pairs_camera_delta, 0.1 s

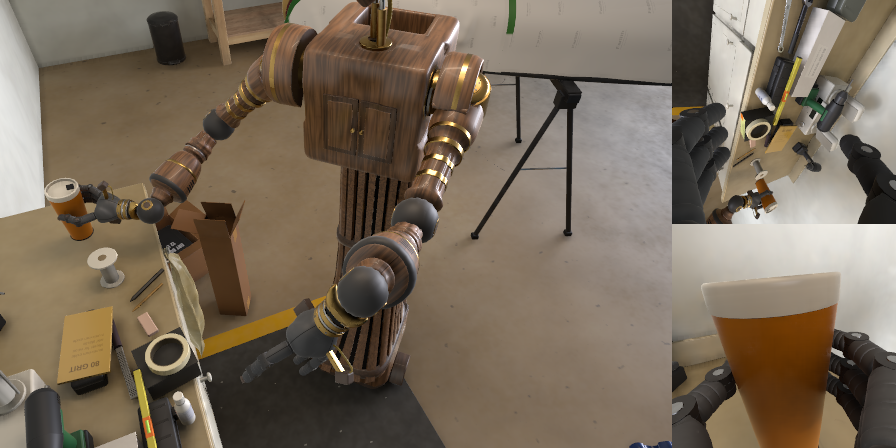R -773 -52 1456, -100 -6 0, 4 -72 69, 69, tips 0 -46 144, 23 42 146, 0 41 146, -23 39 147. L -102 245 863, -61 62 50, -62 2 -78, 104, tips 0 62 145, 23 -60 147, 0 -60 147, -23 -59 147. Camera 1165, 1 -71 -70

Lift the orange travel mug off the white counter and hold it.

R: position x=+12 y=+1 z=-54 rotation rx=+3.0 ry=-7.9 rz=-2.5 grip=-15 thumb thumb_x=+0 thumb_y=+50 thumb_z=-17 index index_x=+0 index_y=-30 index_z=-6 middle middle_x=+0 middle_y=-29 middle_z=-6 ring ring_x=+0 ring_y=-29 ring_z=-7 | L: position x=-2 y=+2 z=+1 rotation rx=+0.1 ry=-0.2 rz=-0.1 grip=+1 thumb thumb_x=+0 thumb_y=+0 thumb_z=+0 index index_x=+0 index_y=+0 index_z=+1 middle middle_x=+0 middle_y=+0 middle_z=+0 ring ring_x=+0 ring_y=+0 ring_z=+0
